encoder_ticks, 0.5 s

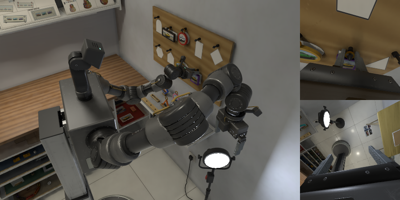R joints -32 147 42 90 -84 45 129, 502 -381 519, 0 0 -100, 0 -100 0, 110. L joints 44 14 -27 95 29 -69 7, 767 277 372, 92 19 -34, 20 -98 0, 29. Torso joints 886. Base. Camera 29 -828 1209, 27 72 -63, 93 -37 -3
1686,3718,2526,3070,1096,2564,3511,110,2554,2203,1741,3124,2377,1261,2129,29,886,0,0,2048

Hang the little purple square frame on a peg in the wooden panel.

1686,3718,2526,3070,1096,2564,3511,110,2554,2202,1741,3123,2377,1262,2129,40,886,0,0,2048
